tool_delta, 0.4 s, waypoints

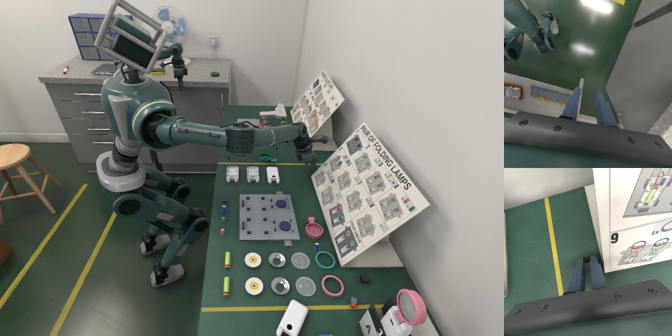R 296 667 881, 50 87 1, 2 0 -100, 11. L -391 574 1499, 0 100 0, -10 0 99, 27. Base. Camera 695, 2 61 79, 100 -4 0

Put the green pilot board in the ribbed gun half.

R489483442500500500497 L500500500 B500500500
